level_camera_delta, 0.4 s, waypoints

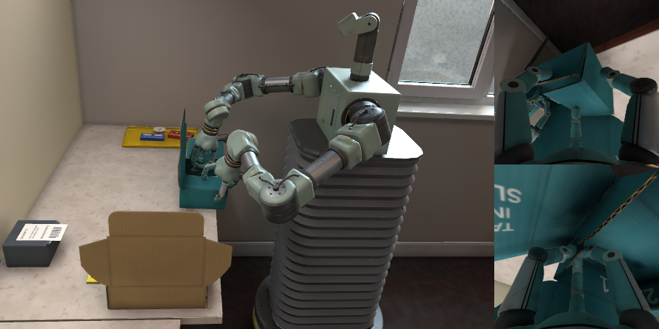R -121 799 1519, -23 97 4, 8 6 -100, 0, tips 0 -8 142, 4 6 141, -5 5 141. L -38 775 1319, -29 89 35, -1 37 -93, 87, tips 0 48 146, 43 -25 147, -49 -30 147. Base. Camera 1627, 4 46 89, 100 -8 0

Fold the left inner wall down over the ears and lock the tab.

R500506501501500497530t500524483i474482473m528482472 L495503503497500497482t500500500i498502500m512509500 B500500500
